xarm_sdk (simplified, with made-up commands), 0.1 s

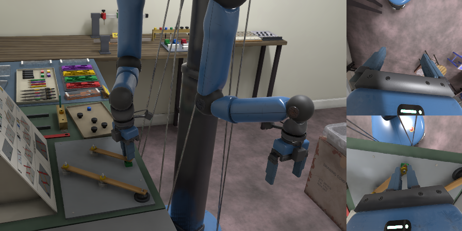R 274 17 855, -15 2 -99, 16 99 0, 18. L 80 498 938, 0 0 -100, -94 34 0, 94. Base. Camera 1044 894 1604, -67 -59 -45, -69 72 7
right.set_servo_cartesian([274.1, 16.9, 854.9, -179.9, -8.8, 170.7])
right.set_gripper_position(165)
left.set_servo_cartesian([80.3, 498.4, 938.0, 180.0, 0.0, -110.1])
left.set_gripper_position(850)
base.move(0.0, 0.0, 0.0)

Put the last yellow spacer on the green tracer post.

right.set_servo_cartesian([273.5, 17.1, 851.8, -180.0, -5.3, 170.8])
right.set_gripper_position(113)
left.set_servo_cartesian([80.2, 498.5, 938.0, 180.0, 0.0, -110.1])
base.move(-0.3, -0.1, 0.0)
